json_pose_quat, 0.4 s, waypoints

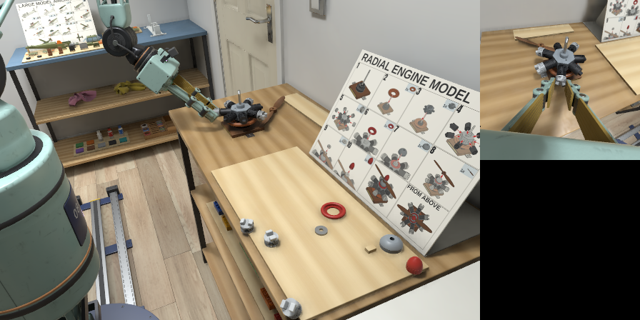R 559 305 860, 63 -31 -71, -44 -90 0, 28. Camera 292 -753 1353, 26 80 -53, 93 -36 -9
{"arm": {"position": [0.559, 0.305, 0.860], "rotation": [0.084, 0.901, -0.210, 0.369], "gripper": 0.028}}

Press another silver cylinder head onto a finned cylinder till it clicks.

{"arm": {"position": [0.561, 0.302, 0.860], "rotation": [0.082, 0.902, -0.209, 0.368], "gripper": 0.025}}
